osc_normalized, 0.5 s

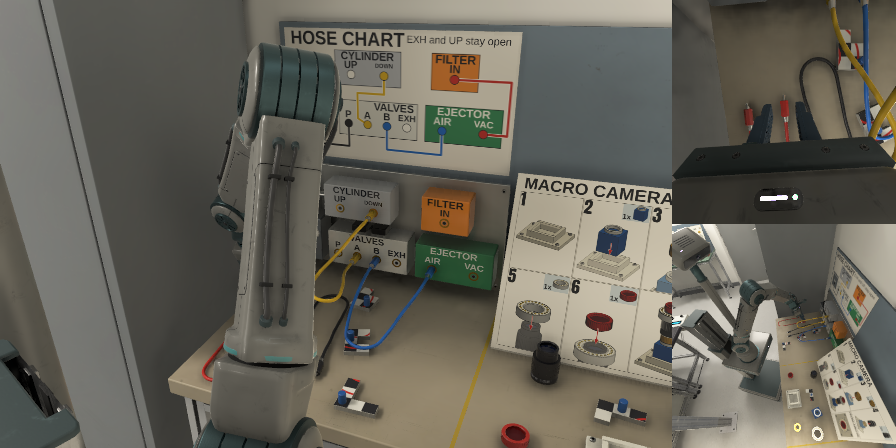R 415 382 913, 44 8 -89, 32 -94 7, 29. Base. Camera -175 -371 1490, 62 65 -43, 71 -70 -4

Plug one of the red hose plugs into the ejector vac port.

[-0.001, -0.005, -0.072, 0.000, 0.000, 0.000, 0.47, 0.000, 0.000, 0.000]
